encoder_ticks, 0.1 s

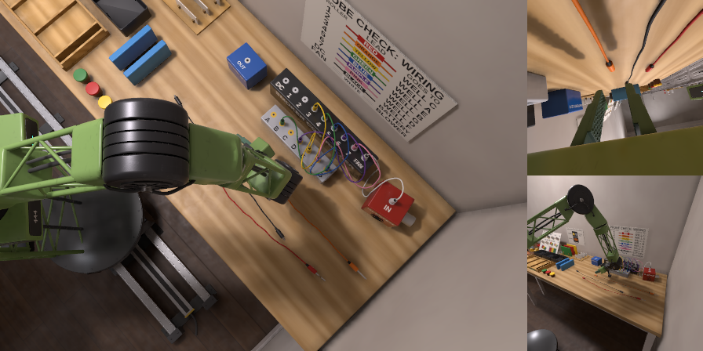R joints 5 56 103 40 70 16, 742 84 56, -49 66 -58, -80 -59 0, 34. Torso joints 740. Camera 826 -223 1188, -1 17 -99, 99 -14 -3
2109,2684,3225,2508,2841,2236,34,740

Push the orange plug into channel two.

2103,2693,3232,2517,2828,2226,22,740
